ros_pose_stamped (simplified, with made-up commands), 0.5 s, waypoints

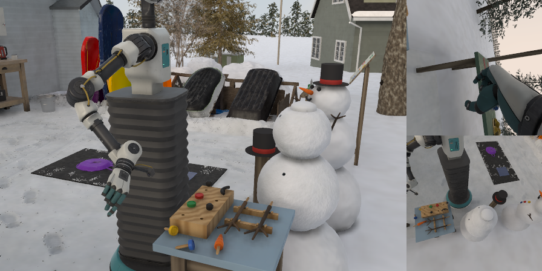R 130 -704 855, -39 -46 -80, 60 -78 16, 32, tips 15 14 124, 15 79 125, 6 44 74, -10 40 66, -21 39 60. Base. Camera 757 -1705 1451, -27 92 -28, 96 29 0
pose: {position: {x: 0.1298, y: -0.7036, z: 0.8545}, orientation: {x: 0.906, y: 0.282, z: -0.266, w: 0.170}}
gripper: {position: 0.0323}
thumb: {thumb_x: 0.0146, thumb_y: 0.0140, thumb_z: 0.1241}
index: {index_x: 0.0151, index_y: 0.0788, index_z: 0.1250}
middle: {middle_x: 0.0060, middle_y: 0.0437, middle_z: 0.0739}
ring: {ring_x: -0.0097, ring_y: 0.0402, ring_z: 0.0659}
little: {little_x: -0.0211, little_y: 0.0389, little_z: 0.0597}
base: {forward: 0.0000, left: 0.0000, turn_left: 0.000}

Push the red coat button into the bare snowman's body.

pose: {position: {x: 0.1307, y: -0.6984, z: 0.8583}, orientation: {x: 0.905, y: 0.281, z: -0.268, w: 0.173}}
thumb: {thumb_x: 0.0143, thumb_y: 0.0140, thumb_z: 0.1240}
index: {index_x: 0.0147, index_y: 0.0794, index_z: 0.1249}
middle: {middle_x: 0.0060, middle_y: 0.0437, middle_z: 0.0740}
ring: {ring_x: -0.0097, ring_y: 0.0409, ring_z: 0.0659}
little: {little_x: -0.0206, little_y: 0.0387, little_z: 0.0592}
base: {forward: 0.0048, left: 0.1191, turn_left: 0.158}
